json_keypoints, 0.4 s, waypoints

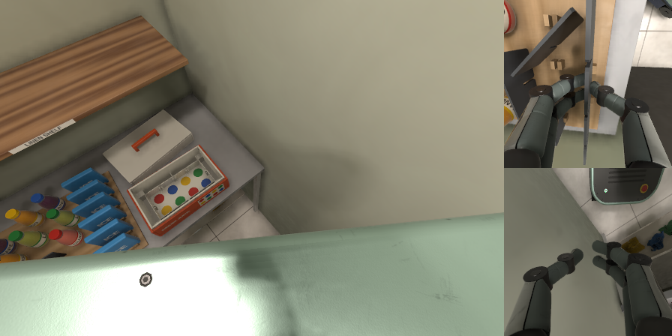R 182 -237 854, 15 0 -99, -1 100 0, 12, tips 0 -15 146, 12 14 147, -12 14 147. L 123 656 870, 9 6 -99, -84 -53 -11, 0, tips 0 8 143, 12 -7 145, -12 -6 146. Base. Camera 111 -4 1686, 44 -4 -90, -10 -100 0
{"right": {"points": [164.5, -237.0, 972.4, 182.5, -252.6, 853.8, 182.3, -221.0, 853.8], "thumb": [0.0, -15.0, 145.6], "index": [11.5, 13.7, 146.7], "middle": [-11.5, 13.7, 146.7]}, "left": {"points": [112.3, 648.4, 988.9, 114.5, 650.6, 868.5, 131.4, 661.1, 870.7], "thumb": [0.0, 8.3, 143.3], "index": [11.5, -6.5, 144.6], "middle": [-11.5, -5.9, 145.6]}, "base": [0.0, 0.0, 0.000]}

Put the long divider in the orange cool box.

{"right": {"points": [164.7, -237.3, 972.4, 182.5, -252.7, 853.7, 182.3, -221.0, 853.8], "thumb": [0.0, -14.7, 145.8], "index": [11.5, 14.1, 147.0], "middle": [-11.5, 14.1, 147.0]}, "left": {"points": [180.5, 542.0, 1030.6, 151.5, 549.0, 913.9, 168.7, 559.0, 912.0], "thumb": [0.0, -18.8, 125.6], "index": [11.5, 14.4, 133.5], "middle": [-11.5, 18.8, 131.6]}}
